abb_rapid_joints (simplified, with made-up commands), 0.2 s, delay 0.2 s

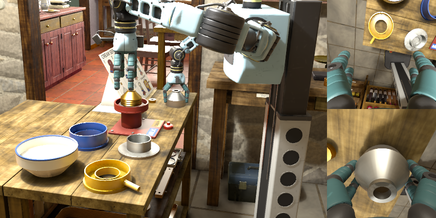R joints 64 102 -104 110 -100 51 8, 279 -491 30, 0 0 -100, -100 -5 0, 85, tips 19 -50 131, 19 52 132, -19 52 132, -19 -50 131. L joints 115 62 -99 106 105 -99 135, 447 272 329, 0 0 -100, 0 -100 0, 112, tips 19 66 131, 19 -66 131, -19 -66 131, -19 66 131. Torso joints 689. Base. Camera 342 1397 631, 0 -94 -33, -100 0 2
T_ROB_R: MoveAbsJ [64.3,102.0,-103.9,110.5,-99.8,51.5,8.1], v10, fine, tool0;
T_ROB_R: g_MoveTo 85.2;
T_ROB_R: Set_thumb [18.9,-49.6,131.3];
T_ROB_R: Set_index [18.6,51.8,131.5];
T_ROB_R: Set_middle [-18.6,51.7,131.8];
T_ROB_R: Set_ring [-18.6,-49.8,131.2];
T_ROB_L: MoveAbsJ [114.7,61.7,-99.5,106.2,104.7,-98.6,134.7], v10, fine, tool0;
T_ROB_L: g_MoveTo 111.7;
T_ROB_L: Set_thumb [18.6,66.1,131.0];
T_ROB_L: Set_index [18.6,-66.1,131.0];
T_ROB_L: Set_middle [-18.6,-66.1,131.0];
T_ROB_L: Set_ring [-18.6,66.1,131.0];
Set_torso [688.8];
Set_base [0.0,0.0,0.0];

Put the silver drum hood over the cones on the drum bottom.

T_ROB_R: MoveAbsJ [66.1,106.7,-98.6,115.6,-98.1,58.5,7.6], v150, fine, tool0;
T_ROB_R: g_MoveTo 70.3;
T_ROB_R: Set_thumb [18.6,-25.1,130.4];
T_ROB_R: Set_index [18.6,11.4,127.5];
T_ROB_R: Set_middle [-18.6,11.5,128.6];
T_ROB_R: Set_ring [-18.6,-9.0,126.0];
T_ROB_L: MoveAbsJ [114.7,61.8,-99.5,106.3,104.6,-98.6,134.6], v10, fine, tool0;
